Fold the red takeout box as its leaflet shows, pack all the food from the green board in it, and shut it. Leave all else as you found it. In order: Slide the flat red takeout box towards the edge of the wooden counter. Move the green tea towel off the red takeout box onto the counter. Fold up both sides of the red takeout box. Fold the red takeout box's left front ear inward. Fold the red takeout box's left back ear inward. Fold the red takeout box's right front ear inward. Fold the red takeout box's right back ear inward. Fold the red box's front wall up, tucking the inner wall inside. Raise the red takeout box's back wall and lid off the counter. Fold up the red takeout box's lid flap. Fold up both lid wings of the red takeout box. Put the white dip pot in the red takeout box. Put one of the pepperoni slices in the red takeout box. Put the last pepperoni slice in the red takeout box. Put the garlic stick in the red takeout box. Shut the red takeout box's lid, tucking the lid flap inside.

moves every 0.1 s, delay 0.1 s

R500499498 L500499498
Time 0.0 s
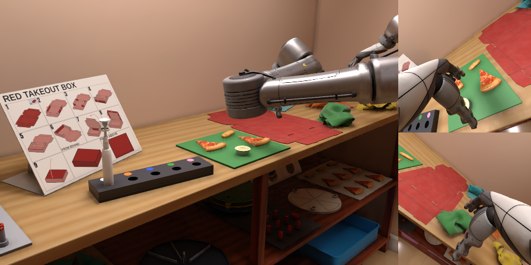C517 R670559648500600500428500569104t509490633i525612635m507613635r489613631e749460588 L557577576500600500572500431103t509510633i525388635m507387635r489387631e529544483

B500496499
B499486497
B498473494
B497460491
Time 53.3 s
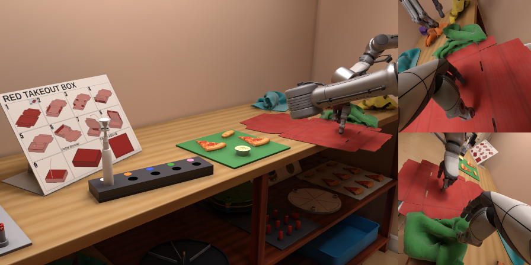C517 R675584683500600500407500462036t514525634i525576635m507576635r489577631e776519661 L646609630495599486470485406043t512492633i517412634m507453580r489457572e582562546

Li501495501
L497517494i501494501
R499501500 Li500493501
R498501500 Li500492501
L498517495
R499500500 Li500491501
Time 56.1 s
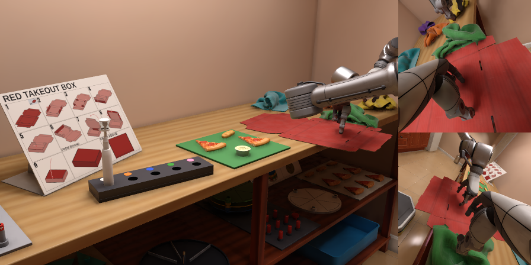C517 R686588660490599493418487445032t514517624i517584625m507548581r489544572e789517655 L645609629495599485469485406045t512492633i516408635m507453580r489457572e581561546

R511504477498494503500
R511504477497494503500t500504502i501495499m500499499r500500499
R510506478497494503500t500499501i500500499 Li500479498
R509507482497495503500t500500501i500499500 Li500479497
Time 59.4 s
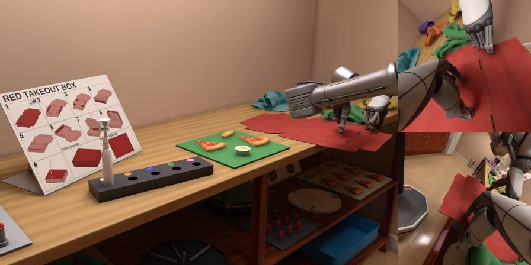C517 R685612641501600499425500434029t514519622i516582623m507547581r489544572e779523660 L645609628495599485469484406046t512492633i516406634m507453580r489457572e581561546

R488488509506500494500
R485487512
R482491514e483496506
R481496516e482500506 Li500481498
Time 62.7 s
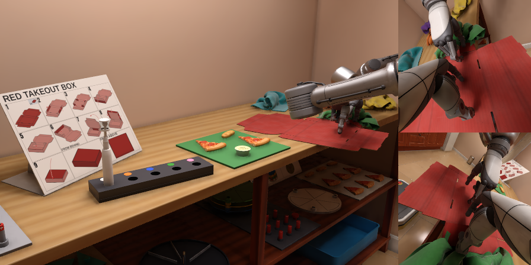C517 R666610658497600497425496434027t515521621i516582623m507547580r489544572e764529665 L644609630494599486472485405048t512492633i516403634m507453580r489457572e582561546

Rt499493503
Li507511502
Rt498493503 Li507512502
Rt498492504
Li507513501
hold
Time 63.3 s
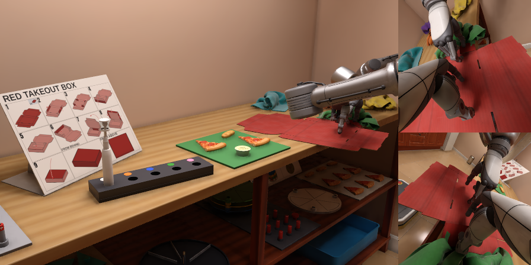C517 R666610658497600498425496434028t515521622i516582623m507547580r489544572e764528665 L644609630495599487472486405047t512492633i517404635m507453580r489457572e582561546

R500505502499499500500t498491503 L502517494i507513501
Li505512501
Rt498490503
hold
Rt498490503 Li504511501
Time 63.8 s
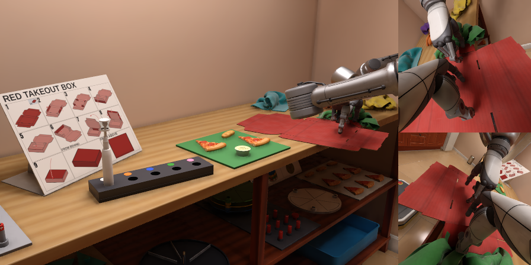C517 R666610658497600497425496433028t515520622i516582623m507547580r489544572e763528665 L645609630495599486471485405046t512492633i518406634m507453580r489457572e582561546

Rt498489502
L501517493i503511501
hold
Rt498489502
Li503511501
Rt498489502
hold
Rt498489502 Li502512502
Rt498488502
hold
Li503511501
Li503511500
hold
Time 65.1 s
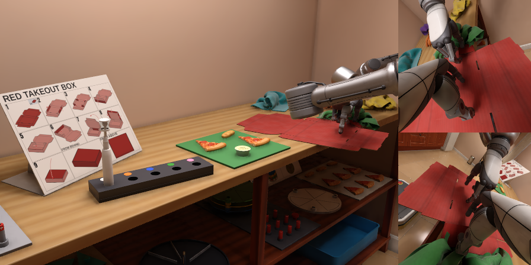C517 R665610658497600498426496433029t515519622i516582623m507547580r489544572e763529665 L645609630495599486470486406046t512492633i516407635m507453580r489457572e582561546

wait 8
Rt498490503
hold
hold
hold
hold
Rt498490502
hold
hold
R505496500494500506500
R510487497489499512500
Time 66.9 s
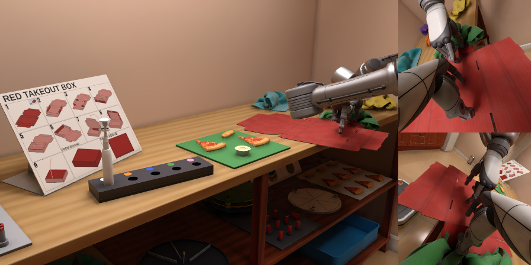C517 R665609658496600497426495433030t514518623i516582623m507547580r489544572e765529665 L645609630495599486470486406046t512492633i516407635m507453580r489457572e582561546

R515485494487499514500t499493501 Li503510500
R518486491488500512500e527503492
R522489488t500501500
R524491488499500500500t500498502i500503502
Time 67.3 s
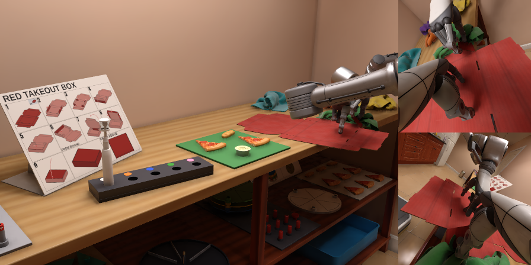C517 R672603655479596481428472436037t513512624i516582623m507547580r489544572e777529661 L645609630495599486470485406045t512492633i516408633m507453580r489457572e582562546

R517483498505499494500t499496504i500505504 Li503508502
R509475513509499489500t500498502i500503502
R502477530509500489500t500500503i500504504 L499517493i503508502
R498485543508500491500t500503502i500503504
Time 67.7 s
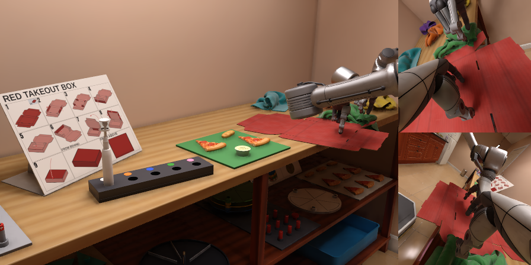C517 R678595657489599490427485434041t513510627i516586626m507547580r489544572e778521660 L645609630495599486470485406046t512492633i516407634m507453580r489457572e582562546

R497490550507500492500t500503501e477498509
R497493549506500492500t500501500e475499509 Li503508502
R498496530504500495500e482498506
R499499509e493499502
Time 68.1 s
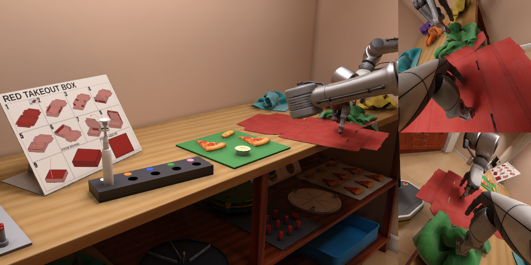C517 R678591678500600499426499433040t513512629i516589630m507547580r489544572e770520663 L645609630495599486470485406045t512492633i516409635m507453580r489457572e582561546

Re498503501 Li503505502
L499517492
Li503505501
R500503499t501502498i500498498
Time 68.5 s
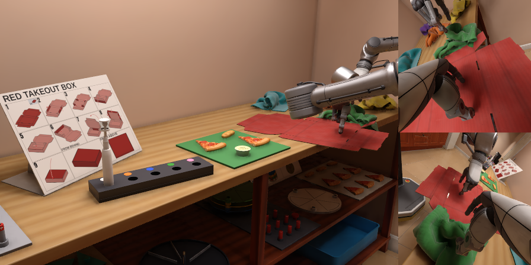C517 R678591679501600500426500433040t513512629i516589630m507547580r489544572e770520663 L645609630495599486470486406045t512492633i516407635m507453580r489457572e582561546

R502516497t501505495i500495495
R504530495t501505495
R504535495t500502500i500498500r500500499 Li503505501
R503532496t500507501i501494500m500500498r500500498e496512502
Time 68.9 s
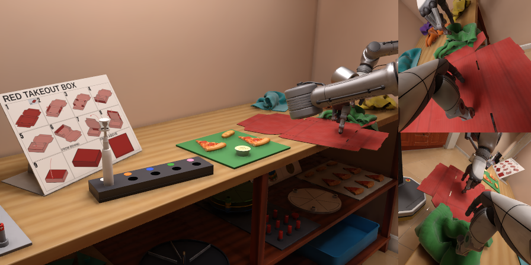C517 R679600678501600500426501433033t514517624i516584626m507547580r489544572e771525663 L645609630495599486470486406046t512492633i516407635m507453580r489457572e582561546

R501528497t500501499i500499498m499500500r500499500
R500524498t499502501i500498499m499500500r500499500 Li503504501
R500514498t500507499i501493497m500500497r500500498
Rt500498500i500501500m501500500r500501500
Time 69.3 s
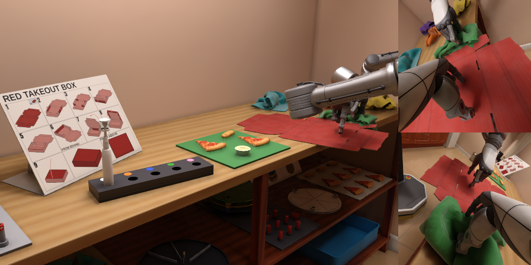C517 R680611677501600500426500433029t514520625i517581625m506547580r489543571e769529664 L645609630495599486470485406046t512492633i516407635m507453580r489457572e582561546

Rt500503497i500496497m501500500r500501500
Rt501508496i501493497m500500497r500501497 Li503504501
R499500500t501514495i502486495r500500497
Rt501515496i502487496r500500497
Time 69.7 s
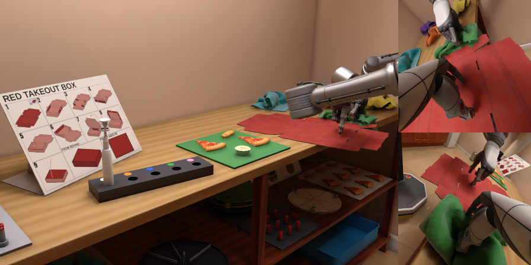C517 R680611677501600500426500433017t516527622i518573622m507547576r489544568e769529664 L645609630495599486470485406046t512492633i516407634m507453580r489457572e582561546

Rt501512498i502489498m500500497r500500497 Li503504501
Rt500509499i501492499m500500497
Rt500508499i501493499m500500497r500501497
Rt500508499i501493499m500500497r500501497
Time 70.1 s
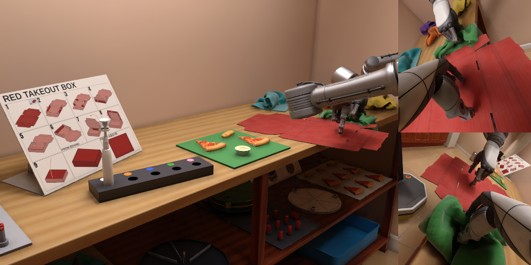C517 R680611677501600500426500433000t518540619i520560619m507547572r489544565e769529664 L645609630495599486470485406046t512492633i516407634m507453580r489457572e582561546

Rt500508498i501493498m500500497r500501497 Li502503502
R500500500t500509498i501492498m500501497r500501497
R501499503t500510497i501491497
R502499504t501510497m500501499
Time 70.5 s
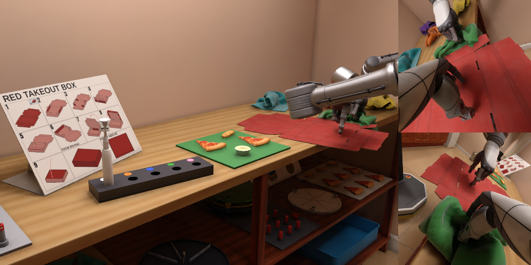C517 R680611677501600500426500433000t518541621i520559621m507548568r489546561e769529664 L645609630495599486470485406046t512492633i516407634m507453580r489457572e582561546

R502499505t501511496i502490496
R502498505t501512496
R502498505t501512495
R502498505t501512495i502488495
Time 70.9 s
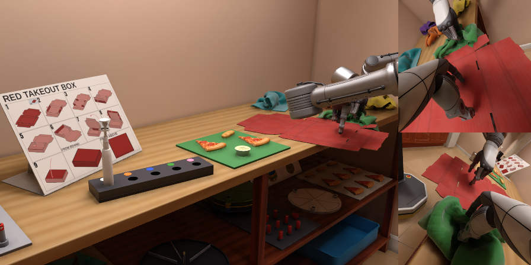C517 R681611679500600500426500433000t518542622i520559622m507548568r489546560e770529664 L645609630495599486470485406046t512492633i516407634m507453580r489457572e582561546

R502498505t501512495
R502498506t501513495i501487494
R502498506t501513495
R502498506t501513495i501486493 Li503503502
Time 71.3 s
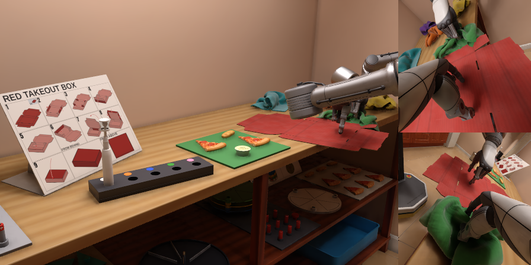C517 R682610681501600500426500433000t518542622i520560623m507548568r489546560e770529664 L645609630495599486470485406046t512492633i516406634m507453580r489457572e582561546

R502498506t501513495
R502499506t501513494i503485492
R498501498t501513495 Li503503501
Rt501512495
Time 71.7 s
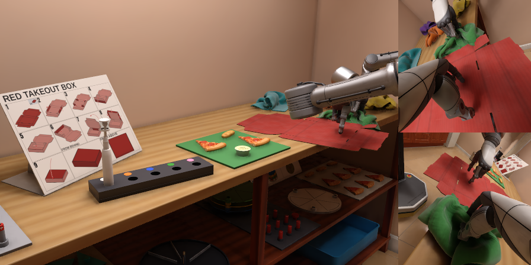C517 R683610683500600500426500433000t519544621i519561624m507548568r489546560e770529664 L645609630495599486470486406046t512492633i516407635m507453580r489457572e582561546

R499500499t501512495
R500499500t501512495i503485492
Rt501512495 Li503502501
Rt501512495
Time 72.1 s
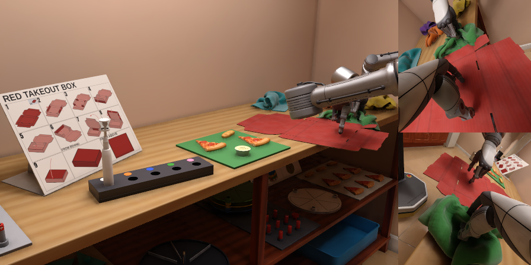C517 R682610682501600500426500433000t519544621i519560624m507548568r489546560e770529663 L645609630495599486470485406046t512492633i516407635m507453580r489457572e582561546

Rt501515493i503482490
R500499502t502520490i505478486 Li503502501
R501498504t502521490i504477485
R502497505t502520490
R502497506t502520490
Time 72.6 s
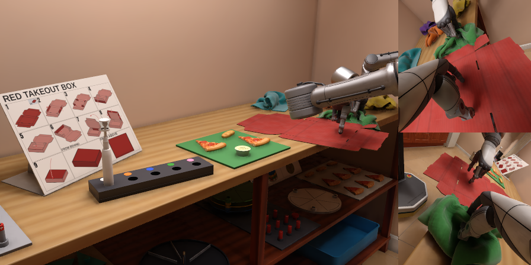C517 R683610683500600500426500433000t519544621i519560624m507548568r489546560e770529664 L645609630495599486470485406046t512492633i516406634m507453580r489457572e582561546

R502497507t502520490
R502497508t502520490
R502497508t502520490
R499501499t502520490
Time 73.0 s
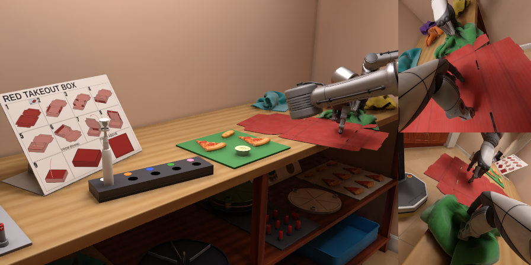C517 R683609684501600500426500433000t519544621i519561624m507548568r489546560e770529663 L645609629495599486470485406046t512492633i516405634m507453580r489457572e582562546

Rt502520490
Rt502520490 Li502505502
Rt502520490
Rt502520490
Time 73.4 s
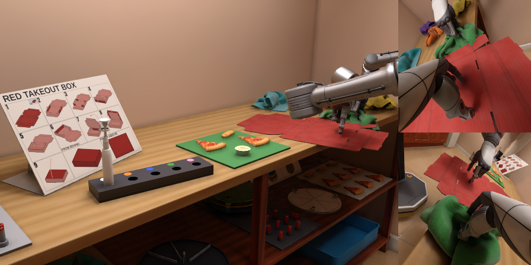C517 R683609684501600500426500433000t519544621i519560624m507548568r489546560e770529663 L645609630495599486470486406046t512492633i516406635m507453580r489457572e582561546

Rt502520490
R501499498t502520490
R506501490500499501500t502520490
R513503483t502520490 Li503505501
R517504481t502520490
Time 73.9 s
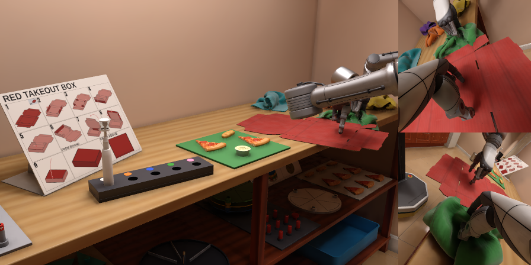C517 R686610680500600500426500433000t519544621i519560624m507548568r489546560e774528662 L645609630495599486470486406046t512492633i516406635m507453580r489457572e582561546

R518504482t502521490
R518505482t502521490
R519505483t502521490
R519505483t502520490 Li502505501
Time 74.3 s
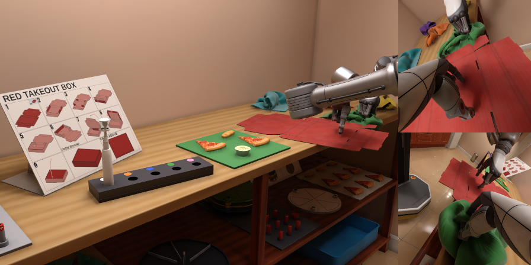C517 R694612673499600500426500433000t519544621i519560624m507548568r489546560e782526659 L645609630495599486470486406046t512492633i516406634m507453580r489457572e582562546

R517505485t502520490e512494494
R511503491t502520490e504495498
Rt502520490
Rt502520491
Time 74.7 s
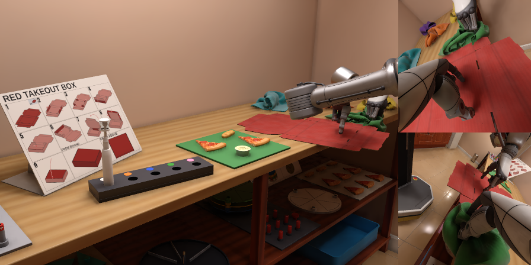C517 R698613669499600500426500433000t519545621i519561624m507548568r489546560e786523657 L645609630496599486470486406046t512492633i517406634m507453580r489457572e582562546

Rt502520491
Rt502520490
Rt502520490i506475484
Rt502520490 Li500505502
Rt502520490
R504502500t502520490
R506502501t502520490 Li500505501
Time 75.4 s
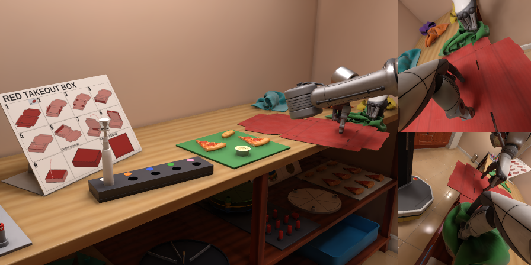C517 R698613669499600500426499433000t519545621i519562624m507548568r489546560e786523657 L646609630496599486470486406046t512492633i517407635m507453580r489457572e582562546

R508502501t502520490
R509502501t502519490
R509502501t502519490
R509503501t502519490
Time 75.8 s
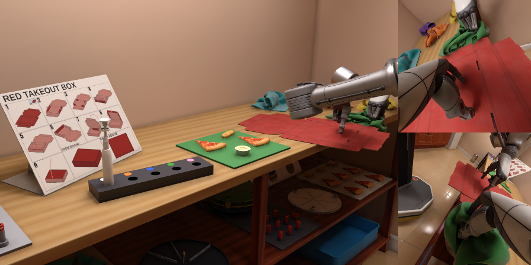C517 R700613669499600500426499433000t519546621i518563625m507548568r489546560e787523656 L646609629496599486469486406046t512492633i517407635m507453580r489457572e582562546

R510503502t502519490 Li499504500
R510503502t502518490
R510502502t502518491i506472483 Li498504500
R500500500500500500500t501517490
